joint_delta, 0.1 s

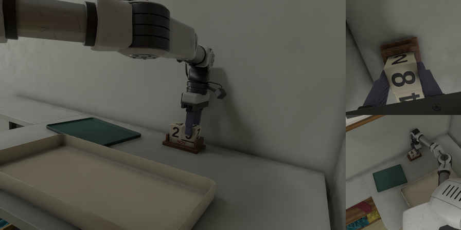R joints 33 92 -101 54 -81 83 100, 906 -76 64, -1 1 -100, -99 -17 1, 44. Torso joints 603. Base. Camera 203 -515 299, 78 58 -23, 61 -79 10

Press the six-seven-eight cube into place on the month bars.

R499496498496499497497491 B500500500
